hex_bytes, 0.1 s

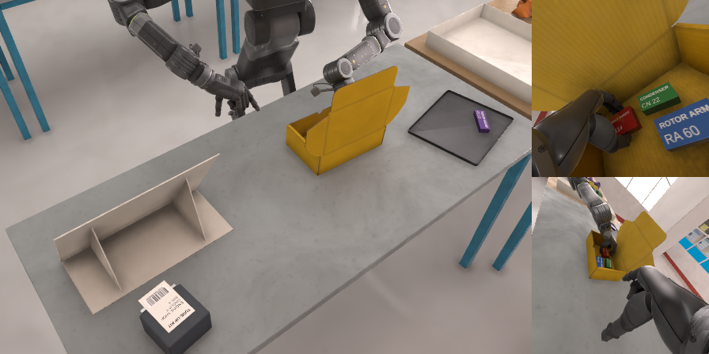R -74 924 1129, 18 98 0, 98 -18 0, 72, tips 15 -12 123, 16 106 124, 6 44 74, -10 40 67, -21 39 60. L 289 1096 1199, 6 99 -9, -54 10 83, 40, tips 14 -19 124, 23 -73 126, 6 -74 125, -10 -42 56, -22 -42 51. Base. Camera 1117, 1 73 68, 100 -1 0

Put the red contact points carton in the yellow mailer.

8008008008008008004248008008008008008008008008008008008008008008008008007FA800800800BC57F389F82780A7AF80C8037B3818800800800800800800800800800
